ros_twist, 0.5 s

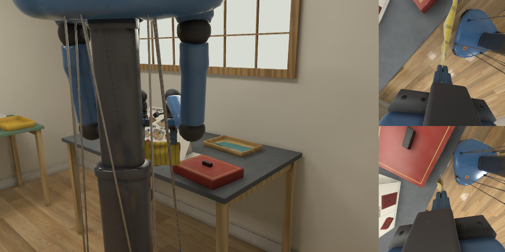R 400 -80 199, 0 0 -100, -100 0 0, 2. L 400 80 198, 0 0 -100, -100 0 0, 2. Base. Camera -1067 -331 654, 96 11 -25, 11 -99 -2

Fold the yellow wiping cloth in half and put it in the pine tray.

right_twist: {linear: {x: 0.000, y: 0.000, z: 0.000}, angular: {x: 0.00, y: 0.00, z: 0.00}}
right_gripper: {position: 0.000}
left_twist: {linear: {x: 0.000, y: 0.000, z: 0.000}, angular: {x: 0.00, y: 0.00, z: 0.00}}
left_gripper: {position: 0.001}
cmd_vel: {linear: {x: -0.104, y: -0.171}, angular: {z: 0.096}}
